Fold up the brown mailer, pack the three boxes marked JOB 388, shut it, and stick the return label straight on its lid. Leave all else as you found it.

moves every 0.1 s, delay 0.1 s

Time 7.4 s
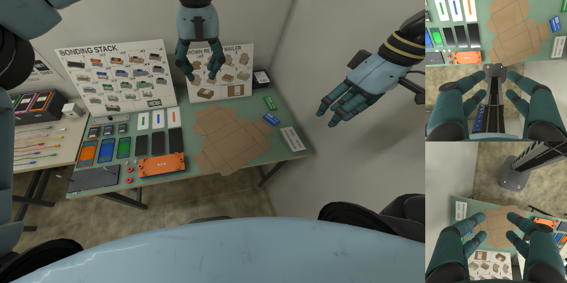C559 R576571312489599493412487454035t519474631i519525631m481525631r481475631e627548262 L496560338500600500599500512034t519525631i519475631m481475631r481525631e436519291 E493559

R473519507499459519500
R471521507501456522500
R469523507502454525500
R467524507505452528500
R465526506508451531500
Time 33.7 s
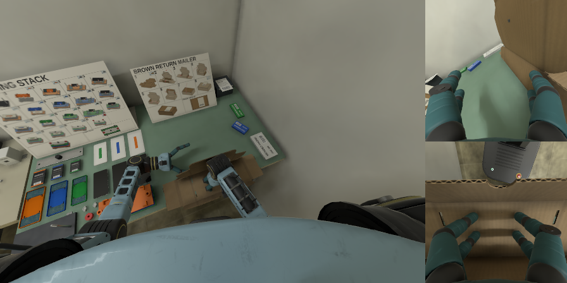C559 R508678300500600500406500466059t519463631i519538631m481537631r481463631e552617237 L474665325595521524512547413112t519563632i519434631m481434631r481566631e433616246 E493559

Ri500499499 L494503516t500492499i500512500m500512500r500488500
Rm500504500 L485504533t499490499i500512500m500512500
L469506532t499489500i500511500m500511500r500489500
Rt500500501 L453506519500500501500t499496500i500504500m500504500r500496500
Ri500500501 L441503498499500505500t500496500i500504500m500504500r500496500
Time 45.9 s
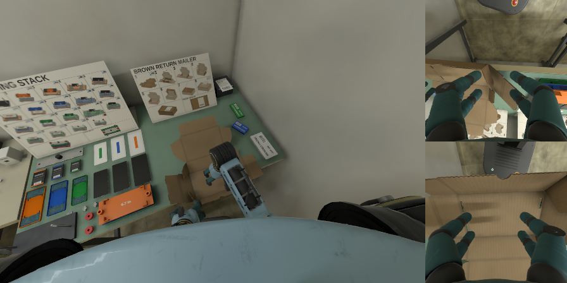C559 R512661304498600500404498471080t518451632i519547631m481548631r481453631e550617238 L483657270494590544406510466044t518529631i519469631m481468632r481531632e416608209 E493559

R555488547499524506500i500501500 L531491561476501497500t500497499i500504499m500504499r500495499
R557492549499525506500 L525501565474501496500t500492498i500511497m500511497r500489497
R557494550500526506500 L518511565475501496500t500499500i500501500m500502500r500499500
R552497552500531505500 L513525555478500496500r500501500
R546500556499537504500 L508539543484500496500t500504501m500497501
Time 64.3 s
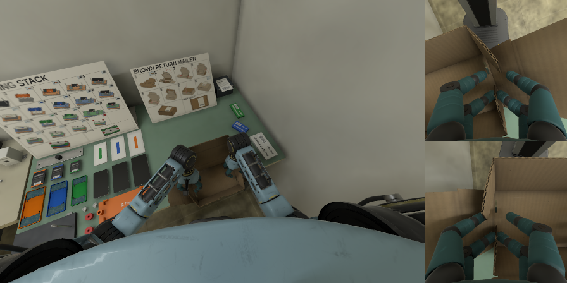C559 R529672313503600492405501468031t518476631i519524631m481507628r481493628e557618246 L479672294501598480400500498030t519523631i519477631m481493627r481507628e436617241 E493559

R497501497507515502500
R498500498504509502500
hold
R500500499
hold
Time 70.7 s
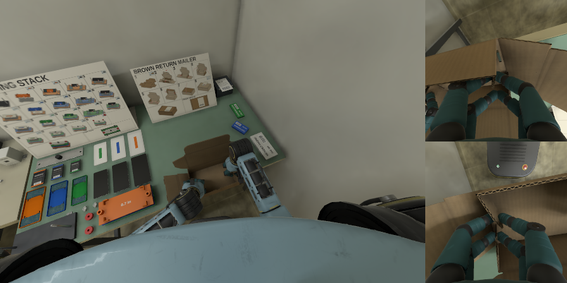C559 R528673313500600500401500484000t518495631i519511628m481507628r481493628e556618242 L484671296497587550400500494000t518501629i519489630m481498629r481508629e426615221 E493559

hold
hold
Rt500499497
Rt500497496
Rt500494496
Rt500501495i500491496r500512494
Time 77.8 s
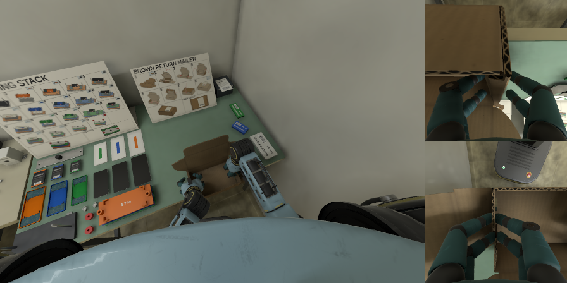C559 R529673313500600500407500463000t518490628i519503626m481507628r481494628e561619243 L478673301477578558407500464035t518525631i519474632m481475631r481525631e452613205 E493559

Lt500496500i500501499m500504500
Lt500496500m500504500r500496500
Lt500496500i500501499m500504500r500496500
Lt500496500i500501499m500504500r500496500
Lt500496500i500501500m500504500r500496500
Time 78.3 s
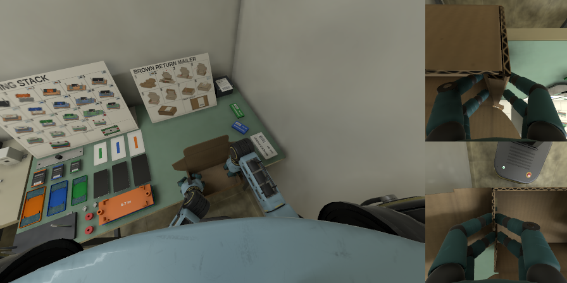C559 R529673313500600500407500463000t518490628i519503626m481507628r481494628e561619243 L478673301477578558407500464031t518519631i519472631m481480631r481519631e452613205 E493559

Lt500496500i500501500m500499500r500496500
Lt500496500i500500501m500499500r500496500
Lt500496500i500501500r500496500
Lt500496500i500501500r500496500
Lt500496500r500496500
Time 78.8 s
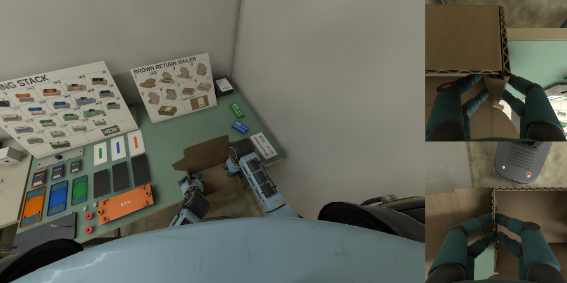C559 R529673313500600500407500463000t518490628i519503626m481507628r481494628e561619244 L478673301477578558407500464026t518512631i519470631m481480631r481513631e452613205 E493559

Lt500498500r500496500
Lt500495498i500510498m500509497r500493497
Lt500486492i500528491m500525489r500479488
Rt499516493i501473479m501469477r501531475 Lt500477486i500541481m500537478r500467477
Ri501473479m501469477r501531475 Lt500476485i500540480m500537477r500465475
Ri501473479m501469477r501531475 Li500537481m500535478
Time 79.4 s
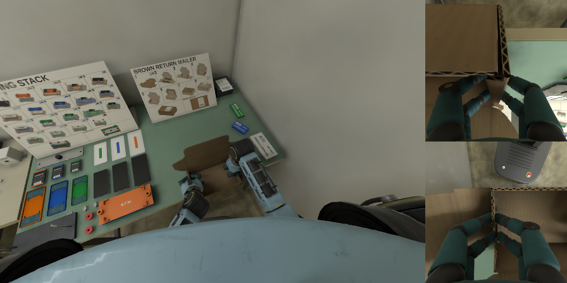C559 R529673313500600500407500463000t518490628i519503626m481507628r481494628e561618243 L478673301477578558407500464017t518509629i519476630m481484630r481510630e452613205 E493559

Li500531484m500533480
Lt500481488i500520489m500532480r500469477
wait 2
Lt500490495i500511495m500517492r500483490
Lt500500501i500501500m500500499r500501500
Lt500502500i500498500m500498500r500502500
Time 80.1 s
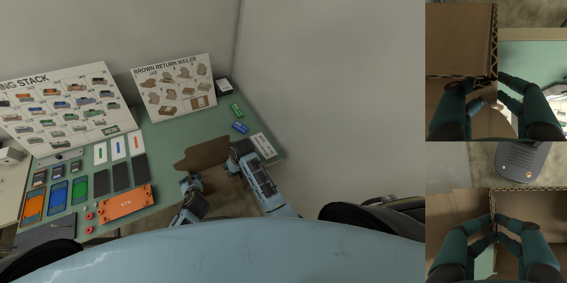C559 R529673313500600500407500463000t518490628i519503626m481507628r481494628e561619244 L478673301477578558407499464004t518507628i519486628m481487628r481507628e452613205 E493559

Lt500504500i500496500m500496500r500504500
L501500501500500499500t500513500i500489501m500489501r500513501
Lt500517501i500486502m500487502r500517501
Lt500514502i500491502m500492502
Lt500507502i500497502r500508501
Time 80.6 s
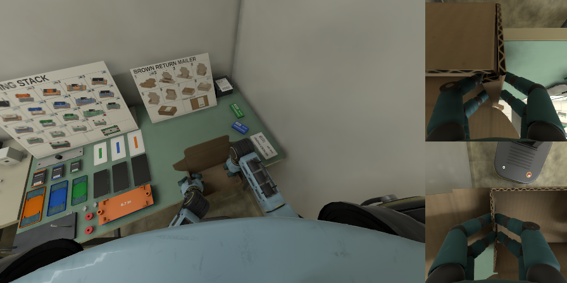C559 R529673313500600500407500463000t518490628i519503626m481507628r481494628e561619243 L478673301478579558407500464030t518521629i519476629m481476630r481521630e451613205 E493559

L500497499502500501500m500500501
L501491498507500503500m500500501r500500501
L502488497514500505500
L502487496520499505500
L501489495523499505500
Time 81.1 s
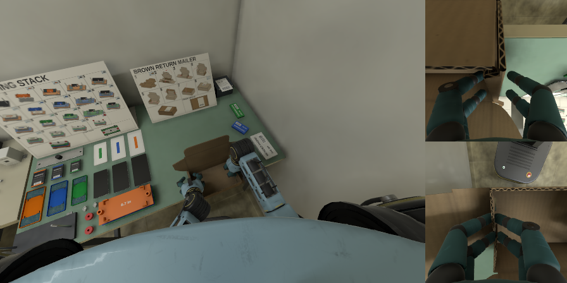C559 R529673313500600500407500463000t518490628i519503626m481507628r481494628e561619243 L478671301476574562407500464035t518525631i519475631m481475631r481525631e451613204 E493559

L502491494525500505500
L502493495522500504500
hold
hold
hold
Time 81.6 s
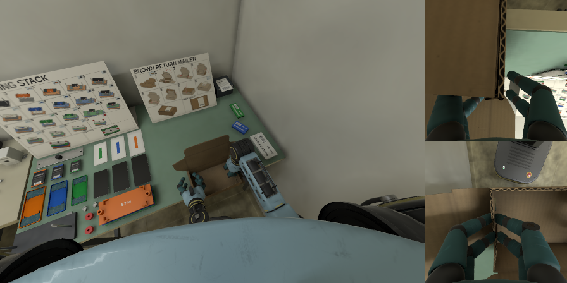C559 R529673313500600500407500463000t518490628i519503626m481507628r481494628e561619244 L479667300471551581407505464035t518525631i519475631m481475631r481525631e447612202 E493559

hold
hold
Lt500495500i500504500m500505500r500495500
hold
Lt500495500i500504500m500505500r500495500
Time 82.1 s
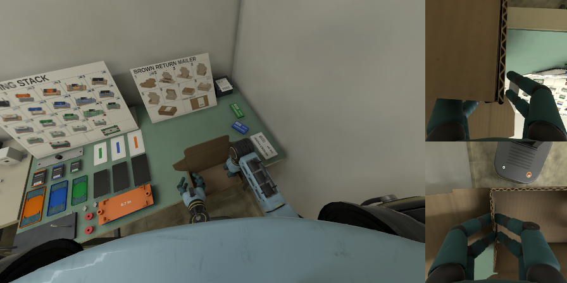C559 R529673313500600500407500463000t518490628i519503626m481507628r481494628e561619243 L479666300471550582407505464029t518522631i519477631m481477631r481522631e447612202 E493559

Lt500495500i500504500m500505500r500495500
Lt500495500i500504500m500505500r500495500
Lt500495500i500504500m500505500r500495500
Lt500495500i500504500m500505500r500495500
Lt500495500i500504500m500505500r500495500
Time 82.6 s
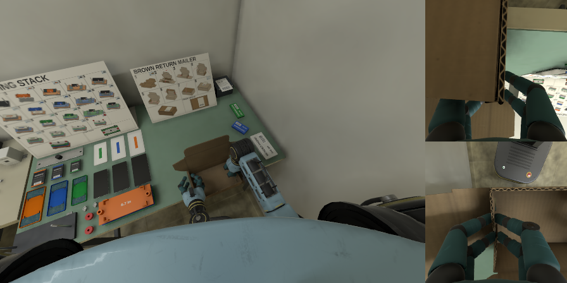C559 R529673313500600500407500463000t518490628i519503626m481507628r481494628e561619244 L479666300471550582407505464017t518515631i519482631m481484631r481516631e447612202 E493559

Lt500495500i500504500m500505500r500495500
Li500504500m500505500r500495500
Lt500499500i500504500r500497500
Li500504500
Lt500498499i500501500m500502499r500498499
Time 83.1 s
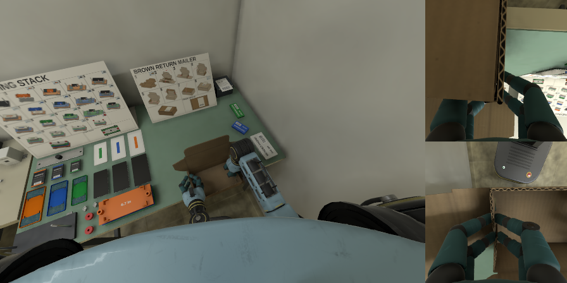C559 R529673313500600500407500463000t518490628i519503626m481507628r481494628e561619244 L479666300471550582407505464008t518512631i519487631m481490631r481510631e447612202 E493559

Lt500494498i500506498m500507497r500493497
L500500500499500500500t500490496i500512495m500513494r500487494
L500502501494501498500t500489495i500514493m500514493r500486493
L499504502488501496500i500513494m500511495r500489495
L499505503485501494500t500491497i500512495r500490496
L499506503484501494500
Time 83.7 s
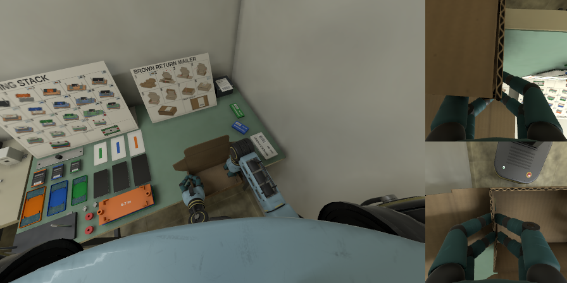C559 R529673313500600500407500463000t518490628i519503626m481507628r481494628e561619244 L478667300472554579407505464004t518509630i519489630m481494629r481506629e447612201 E493559

L500506503487501495500t501491497i500513494r500489495
L500506502491501496500r500490495
L500503501499500499500t501492497i500510496m500509496r500492496
L500501499506499502500t501493497i500508497m500507497r500493497
L500501499507499503500i500507497m500506497r500494497
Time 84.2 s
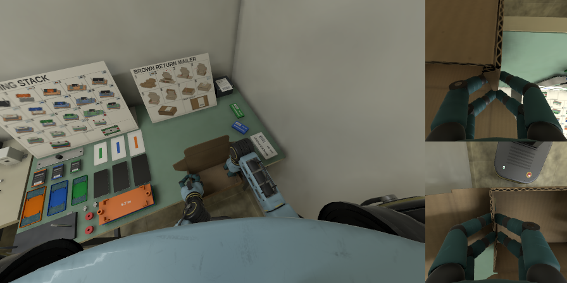C559 R529673313500600500407500463000t518490628i519503626m481507628r481494628e561619244 L478668301477567571407505464005t518510631i519489630m481494629r481506629e449611201 E493559

hold
Lt500494498i500507497m500506498r500495498
Li500508497
L501501500501500500500i500509496m500507497r500493497
Li500509497
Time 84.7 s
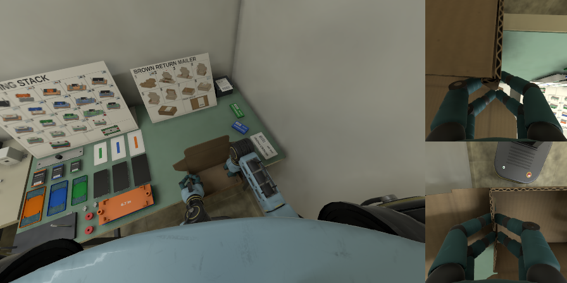C559 R529673313500600500407500463000t518490628i519503626m481507628r481494628e561619244 L478667300475562574407505464005t518510631i519489630m481494630r481506630e449611201 E493559

Li500508497m500506497r500494497
Li500507498r500495498
Rt500512495i500479485m500475484r500526482 Li500506498m500505498
R500501499t500504499i500492496m500491496r500509496 Lt500495498r500496498
R499500499t500499500i500501500m500501500r500499500 Lm500504498
R499499499t500497500i500503500m500503500r500497500 Li500506498
R499498499t500495500i500505500m500505500r500496500
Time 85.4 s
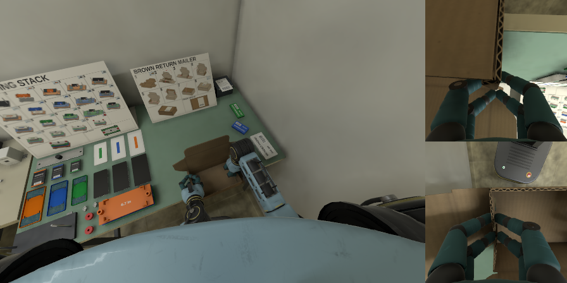C559 R529673313500600500407500463001t518488629i519505627m481509629r481492628e561619243 L478667300475561575407505464005t518510631i519488630m481494630r481506630e449611200 E493559

R499497499t500487501i500518502m500515501r500485501e496500498 L500501500
R498494499t500486502i500518504m500515502r500482502 Li500507497m500505498r500495498
R495487498504500501500i500515503r500487502 Lt501494498
R492478498509501503500t501496501i500508502 Lm500506498
R497468502513501505500t501501500i500504501m500503501
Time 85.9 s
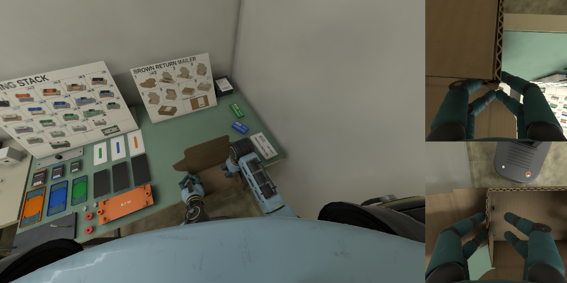C559 R527669312499600504407500463033t518473631i519523630m481523630r481475630e560618241 L478667300475561575407505464005t518510631i519489630m481494630r481506630e449611200 E493559

R507462506513501505500i500503501m500502501 Li499507497
R522462514512501505500t500501500
R534468520509500504500e516499499 Lt500495498m500505498
R545478525505500503500 Li499506498m500504498r500496498
R552486528502500502500
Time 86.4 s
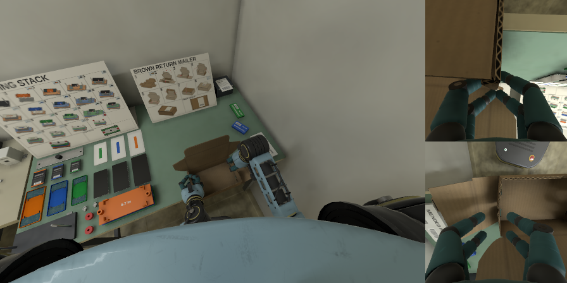C559 R535656318492598518407499464035t519475631i519525631m481525631r481475631e566618238 L478667300475561575407505464005t518510631i519488630m481494630r481506630e448611200 E493559

R556491529501500502500
R557493530
R558494529500500502500e520497522
R555494528
R540496520 Li499507497m500505498r500495498
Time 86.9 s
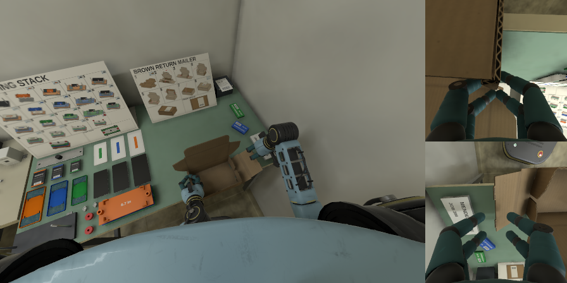C559 R557653330489598518407497464035t519475631i519525631m481525631r481475631e574617246 L478667300475561575407505464005t518510631i519488630m481494630r481506630e448611200 E493559

R522498511
hold
R502499501
hold
Lt500494498r500494498
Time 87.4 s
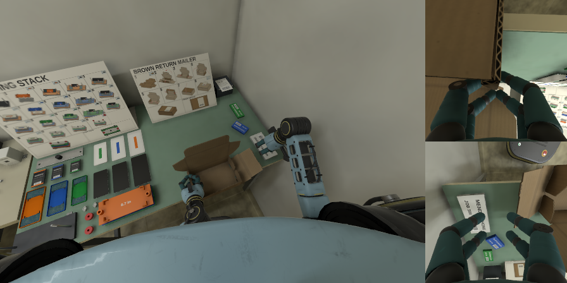C559 R563652333489598518407496464035t519475631i519525631m481525631r481475631e577617249 L478667300475561575407505464005t518510631i519488630m481494630r481506630e448611200 E493559

Li499508497m500506497
Re516496502 Li499508497
Re534490504
Re547484506 Lt501495498i499507498m500505498r500495498
R500500499e552478509 Li499506498r500496498
Re552474511 Li499506498m500504498
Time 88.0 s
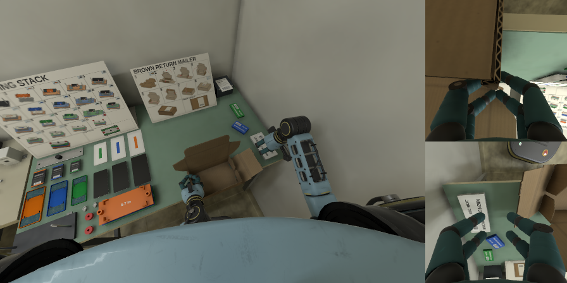C559 R563652333490598519407497464035t519475631i519525631m481525631r481475631e584614250 L478667300475561575407505464005t518510631i519488630m481494630r481506630e448611200 E493559

R501502498501501503500e552470507 Lt500496498i499506498
R504510492507502512500e545472482
R507517487514504523500
R509522482520505530500 Lt500494498i499508497m500506497r500494497
R510523481522506533500 Lt500492497i499511495m500509496r500492496
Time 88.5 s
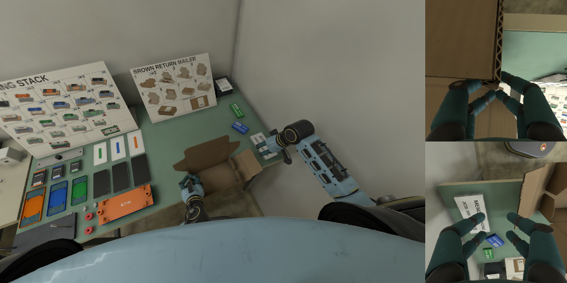C559 R564656331477594527407487465035t519475631i519525631m481525631r481475631e604604242 L478667300475561575407505464006t518510631i519488630m481494630r481506630e448611200 E493559

R507521481521507532500 Li499512495m500510496r500491496
R502515483516507530500 Li499511495
R490503488504504526500 Li499511495m500509496
R478492492492500523500 Li499510496
R467486495484496520500 Li499510496m500508496r500492496
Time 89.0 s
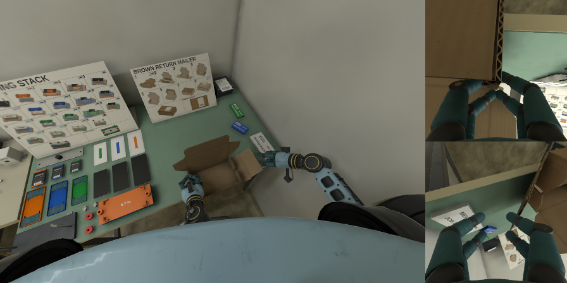C559 R563661325445570545417456466034t519474631i519524631m481525631r481475631e602602228 L478667300475561575407505464005t518510631i519489630m481494630r481506630e448611201 E493559

R461484495482493518500 Li499509496
R459488493485493514500i500502500 Lt501493497i499509496
R459492490489494509500 Li499509497m500507497r500493497
R461502490493496503500
R463509490496496498500e489509505 Li499509496
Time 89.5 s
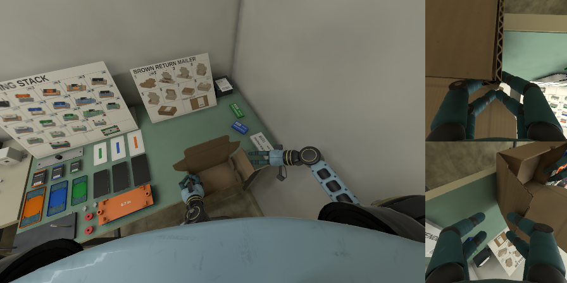C559 R548657322428564527430434472035t519474631i519526631m481525631r481475631e602604234 L478667300475561575407505464005t519510631i519489630m481494630r481506630e448611200 E493559

R466511492498496493500
R467509493501497490500
R468506495505499486500
R469506495511502484500
R470508495520507484500i500502501
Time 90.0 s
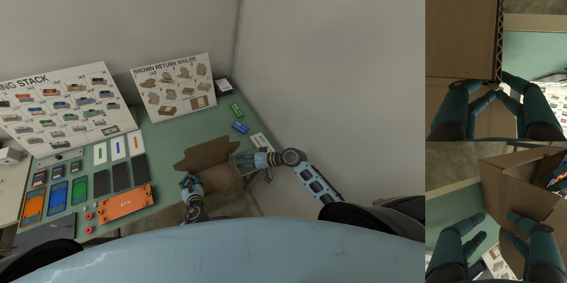C559 R535660319435572524424442469033t519474631i519523630m481525631r481475631e598607235 L478667300474561575407505464005t519510630i519489630m481494630r481506630e448611200 E493559

R472511495528510485500i500504502 Li499510496m500508496r500492496
R478513495533511485500i500505502e456506448
R485514497534509483500i500505502e446504447
R493516499527505476500e439505457
R499518502516502471500 Lt500492497i499511495m500509496r500491496
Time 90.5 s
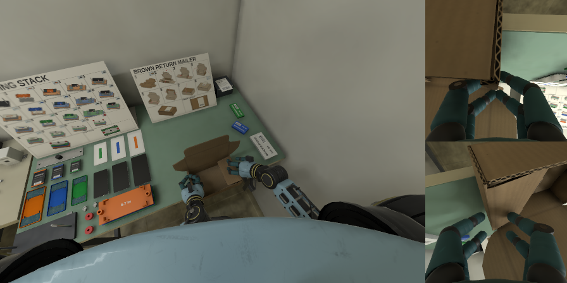C559 R527665319455568558411473463037t519474631i519527632m481525631r481475631e582610219 L478667300475561575407505464005t519510630i519489630m481494630r481506630e448611201 E493559

R501521504501500473500
R501521505492500480500i500498500
R501516504490500488500
Ri500495499
hold
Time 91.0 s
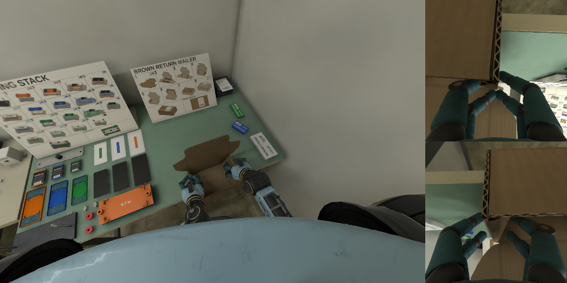C559 R527672320475577559407499462040t519474631i519530632m481525631r481475631e570612219 L478667300475561575407506464005t518509630i519489630m481494630r481506629e449611201 E493559

R500502500i500494499 Lt500493498i499510496m500508496r500492496
Ri500494499
Ri500493499
Lt500494498i499509497m500506497r500494497
Ri500494499 Lt500495498i499507497m500505498r500495498
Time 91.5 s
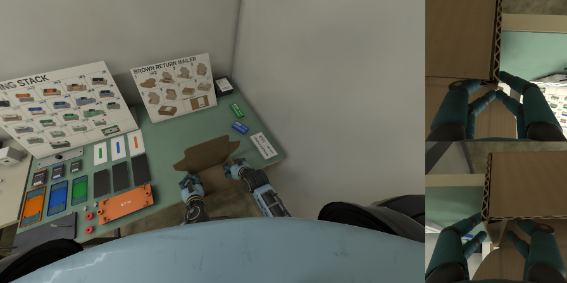C559 R527673320477579557407500462037t519474631i519527632m481525631r481475631e569613220 L478667300475561575407505464005t518509631i519488630m481494630r481506629e449611201 E493559

Ri500494499 Lt500496498i499506497m500504498r500496498
Lt501497499i499506498r500497499
Rt500504500i500497499m500495500r500504500 Li499506498m500503499
Ri500499499 Li499508497m500505498r500496498
Rt500504501i500499500m500495500 Lt500496498i499508497
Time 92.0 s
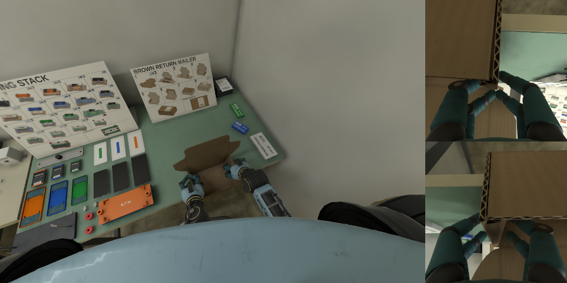C559 R527673320477579557407500462035t519475631i519526631m481525631r481475631e569613220 L478667300475561575407506464006t519510631i519488630m481493630r481506630e449611200 E493559

Rt500504500i500499500m500495500r500504500 Li499508497
Rt500505500i500499500m500495500r500504500 Li499507497
Rt500506500i500499500m500495500 Li499508497r500495498
Rt500505500m500495500r500504501 Lt500494498i499510496m500508497r500493497
Rt500505500m500500499r500504501 Lt500493497i499512495m500509496r500492496
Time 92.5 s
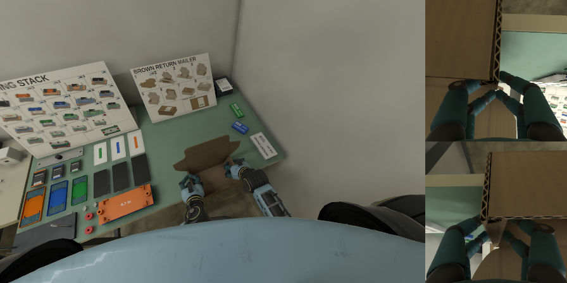C559 R527673320477579557407500462028t519483631i519528631m481518632r481482631e569613220 L478667300475561575407506464005t519510631i519488630m481493630r481506630e449611200 E493559

Rt500505500r500504501 Li499512495
Rt500505500r500505500 Li499511495
Rt500501500r500506500 Lt500494498i499511496
Rt500499499r500506499
Rm500501500r500506499
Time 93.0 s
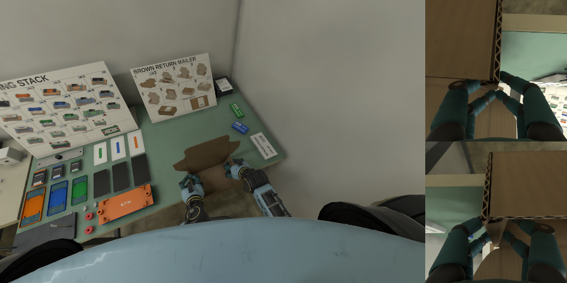C559 R527673320477579557407500462025t519488632i519528632m481519631r481487631e569613220 L478667300475561575407505464005t518509630i519488630m481494630r481506629e448611200 E493559

Rt500509497i500488497m500490497r500510495
Rt500519492i500472490m500475489r500525486 Li499510496m500507497r500493497
Rt500527485i500459479m500462477r500537473 Li499509496r500494497
Rt500526484i500459478m500463476r500537472 Lt500494498i499508496m500506497
Rt500525485i500462480m500464478 Lt500495498i499508497r500495498
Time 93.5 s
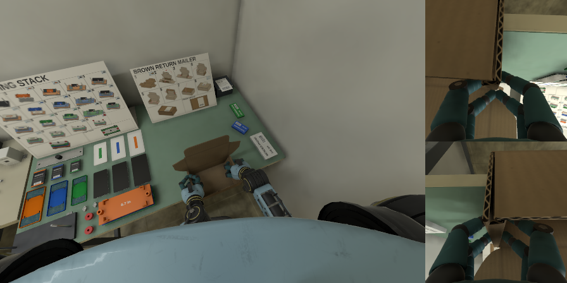C559 R527673320477579557407500462017t519491630i519524630m481516630r481490630e569613220 L478667300475561575407505464005t518510631i519489630m481494630r481506629e448611200 E493559

Ri500468483m500466479 Li499507497
Ri500478488r500533475 Li499506498m500505498
hold
Lt501493497i499507497m500506497r500494497
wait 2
Rt500515492i500484493m500476487r500525484 Li499509497m500507497r500493497
Rt500505498i500495498m500493497r500508496 Lt500492497i499510496m500509496r500492496
Rt500499500i500501500m500501500r500499500 Lt500491497i499510496r500491496
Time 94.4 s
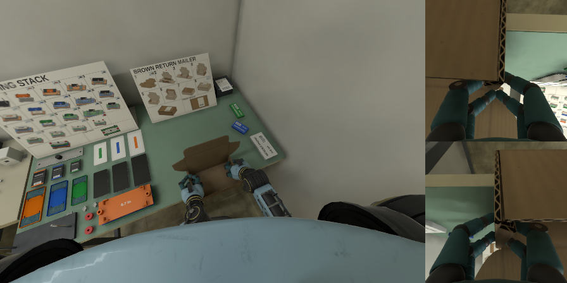C559 R528673320477579557407500462003t519494628i519513628m481513628r481494629e569613220 L478667300474561575407505464005t519510631i519489630m481494629r481506629e448611200 E493559

Rt500497500i500503500m500503500r500497500 Li499510496
Rt500494500i500505500m500505500r500494500 Li499510496
Rt500484501i500515502m500514502r500483501
Rt500481501i500512502m500512502r500481500 Lt500493497i499509496m500507497r500493497
Rt500487502i500507503m500506502r500487501 Li499508496m500506497r500494497
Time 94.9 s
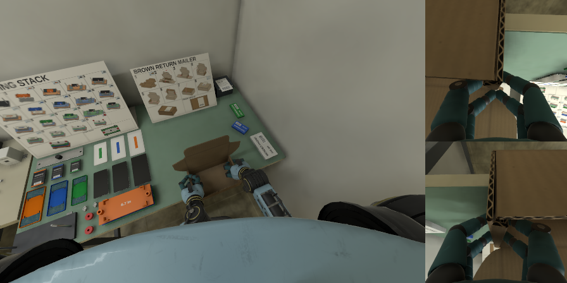C559 R527673320477579557407500462017t519486629i519519628m481518629r481486630e569613220 L478667300475561575407505464005t519510631i519489630m481494629r481506629e448611200 E493559

Rt500496501i500500501m500501501r500495500 Lt500494498i499507497m500505498r500495498
Lt500495498i499507497
Ri500499500 Li499507497
Lt500494498i499507497
R500498500501500500500m500501500
R500493499506500502500
R501488497511500505500
